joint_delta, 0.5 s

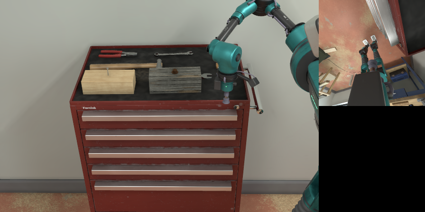R joints -34 129 42 120 -72 69 -111, 312 -183 1038, 0 0 -100, -26 -97 0, 40. Torso joints 477. Camera 451 1037 1887, 6 -81 -58, -100 -5 -4

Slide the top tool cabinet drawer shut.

done
